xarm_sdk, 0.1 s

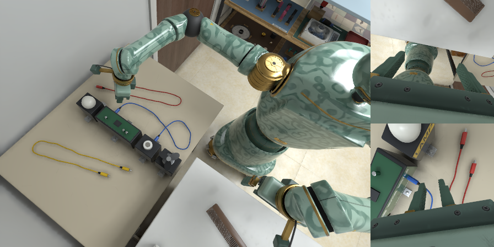R 398 -679 76, 17 -21 -96, -77 -63 1, 27. L 503 -111 242, -14 -1 -99, -12 -99 2, 110. Base. Camera 648 -339 775, -37 -9 -92, -48 87 11
right.set_servo_cartesian([398.2, -679.2, 76.0, 179.6, -15.6, -50.5])
right.set_gripper_position(211)
left.set_servo_cartesian([502.5, -110.9, 242.5, 178.6, 7.7, -7.0])
left.set_gripper_position(850)
base.move(0.0, 0.0, 0.0)

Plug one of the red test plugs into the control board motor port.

right.set_servo_cartesian([390.7, -720.6, 72.2, 179.6, -15.6, -59.5])
left.set_servo_cartesian([502.6, -110.8, 242.1, 178.6, 7.8, -7.1])
